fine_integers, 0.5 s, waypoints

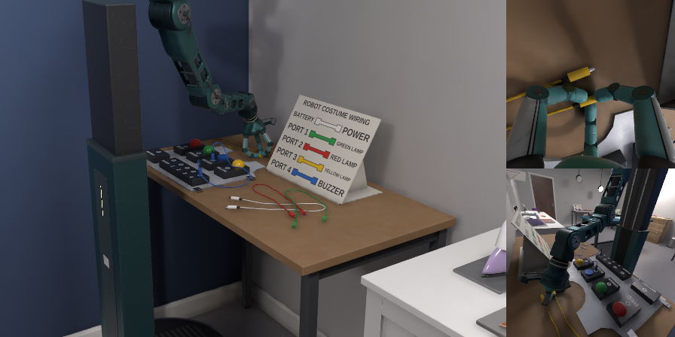R 538 188 3, 12 -28 -95, -60 -78 16, 14, tips 0 -14 135, 13 8 136, -13 8 136. Base. Camera -829 -1921 825, 50 80 -33, 85 -53 0
53763,18759,257,27491,-8993,3023,1350,0,-1447,13524,1323,764,13593,-1334,770,13570,0,0,0

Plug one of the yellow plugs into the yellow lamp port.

46765,20521,9155,28697,-5707,1636,0,0,-1374,13468,896,577,13297,-841,474,13269,0,0,1
